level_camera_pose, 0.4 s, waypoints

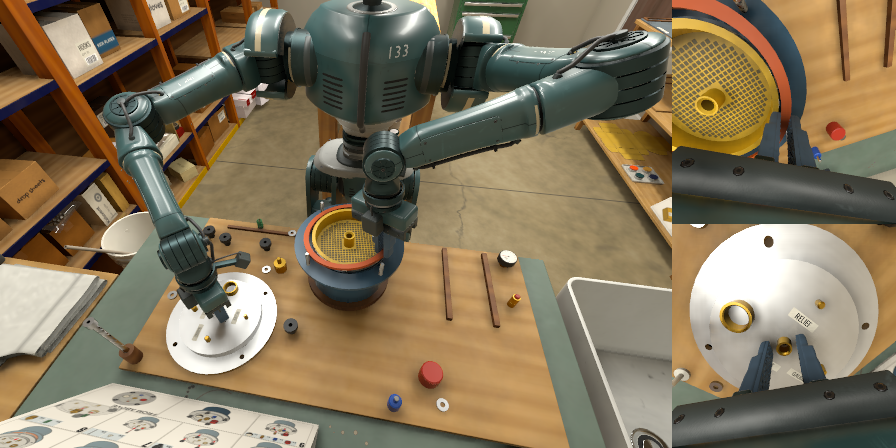R -259 622 319, 0 100 0, 64 0 -77, 29. L 90 491 382, 10 99 -8, 76 -13 -64, 10. Base. Camera 676, -1 74 68, 100 1 0
R435656330500600500564500423029 L523623346510599492576487436010 B500500500

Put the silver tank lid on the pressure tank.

R435656330500600500564500423008 L523624345510599492576487436006
